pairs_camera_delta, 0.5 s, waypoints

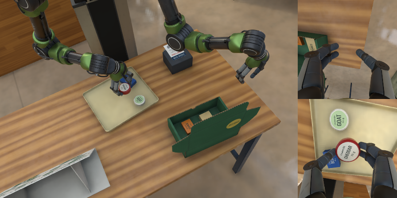R -118 -55 1308, 16 60 79, -68 65 -35, 50, tips 0 -34 145, 12 34 146, -12 33 147. L 432 -96 1193, -6 58 81, 92 -28 27, 42, tips 0 31 146, 12 -29 147, -12 -29 147. Base. Camera 1141, -10 -53 -84

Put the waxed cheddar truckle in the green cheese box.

R: position x=+188 y=+36 z=-84 rotation rx=+0.6 ry=+6.1 rz=+11.3 grip=-15 thumb thumb_x=+0 thumb_y=+12 thumb_z=-2 index index_x=+0 index_y=-11 index_z=-2 middle middle_x=+0 middle_y=-11 middle_z=-2 | L: position x=+1 y=+1 z=+1 rotation rx=+0.0 ry=+0.0 rz=+0.0 grip=-1 index index_x=+0 index_y=+1 index_z=+0 middle middle_x=+0 middle_y=+0 middle_z=+0 | base forward=+0 left=+0 turn_left=+0.0
